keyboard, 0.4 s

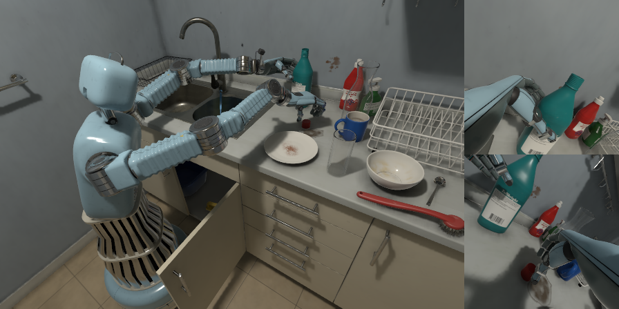R 263 530 869, 14 99 5, 92 -15 35, 50, tips 16 55 128, 25 121 127, 6 122 127, -11 123 122, -27 125 106. L 254 432 1087, 75 42 -51, -56 0 -83, 94, tips 16 -34 129, 25 -144 128, 6 -144 127, -11 -143 122, -27 -147 106. Camera 1450, -5 63 77, 100 8 0

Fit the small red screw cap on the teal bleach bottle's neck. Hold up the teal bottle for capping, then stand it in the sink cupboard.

R> d2 f28 x15 thumb 0 4 -1 index 0 -6 0 middle 0 -6 0 ring 0 -6 0 little 0 -6 0 L> d31 f17 s22 x3 thumb 0 -1 -1 index 0 2 0 middle 0 4 0
